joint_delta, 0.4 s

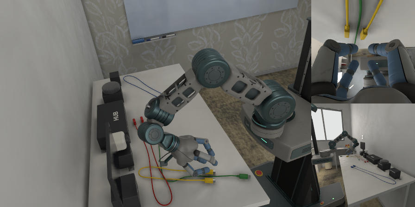R joints -40 52 44 93 -36 88 172, 423 104 71, -70 17 -69, -64 -57 51, 38, tips 0 -28 157, 29 0 157, 0 29 157, -28 0 157. Torso joints 575. Base. Camera 705 646 778, -18 -80 -57, -94 31 -13

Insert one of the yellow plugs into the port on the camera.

R449534514512662470343491t500504500i496500500m500495500r504500500 B500500500
